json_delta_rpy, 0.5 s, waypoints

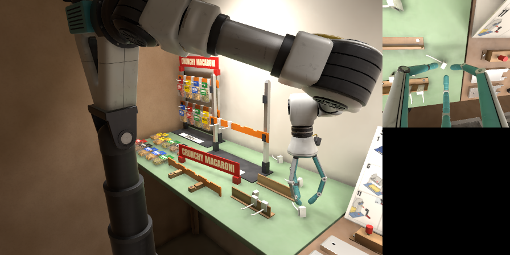R 426 -355 63, -8 -13 -99, -53 -84 16, 34, tips 0 -31 200, 17 10 200, -17 10 200. Base. Camera -286 -738 572, 58 75 -32, 78 -63 -6

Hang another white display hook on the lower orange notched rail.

{"arm": {"position": {"x": -1.4, "y": -5.3, "z": -36.2}, "rotation": {"roll": -0.4, "pitch": 0.2, "yaw": 0.5}, "thumb": {"thumb_x": 0.0, "thumb_y": -0.2, "thumb_z": 0.0}, "index": {"index_x": -0.3, "index_y": -0.1, "index_z": 0.8}, "middle": {"middle_x": -0.3, "middle_y": 0.1, "middle_z": 0.1}}}
